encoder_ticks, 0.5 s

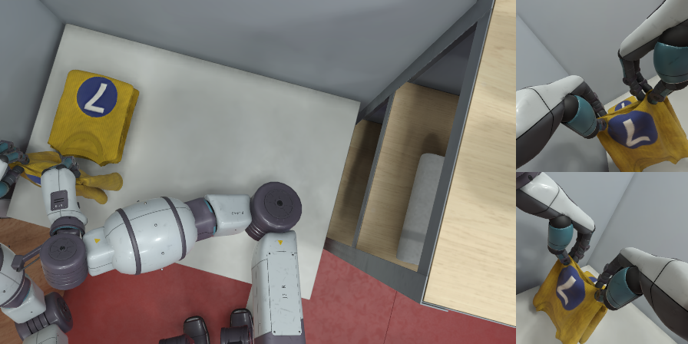R joints 94 12 -68 118 18 -108 78, 662 167 1040, 28 9 -96, 96 -2 28, 1, tips 25 48 152, 33 70 154, 6 70 153. L joints 58 17 11 121 41 -101 -10, 713 276 1041, 26 -14 -96, -87 39 -29, 3, tips 18 -49 152, 28 -71 154, 5 -73 155. Torso joints 421. Base. Camera 526 -243 2134, 8 -2 -100, -16 -99 0
3121,2180,1276,3392,2254,818,2936,1,25,48,152,33,70,154,6,70,153,2711,2238,2175,3429,2510,899,1930,3,18,-49,152,28,-71,154,5,-73,155,421,0,0,2048

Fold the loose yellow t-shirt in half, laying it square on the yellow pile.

3150,2200,1257,3353,2304,866,2966,0,25,78,139,29,49,145,7,61,149,2732,2236,2148,3382,2491,909,1924,0,26,-79,138,29,-50,145,6,-60,149,421,0,0,2048
